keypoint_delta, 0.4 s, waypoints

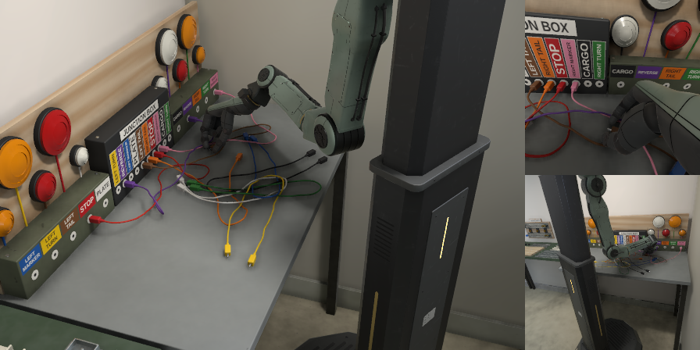R -157 861 1521, -31 87 -39, -78 0 63, 8, tips 20 37 149, 21 76 150, 8 53 90, -13 48 80. Base. Camera 880, -1 54 84, 100 1 0

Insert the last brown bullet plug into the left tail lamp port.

R514500517504500497497500503t498499499i500500500m500500500r500500500
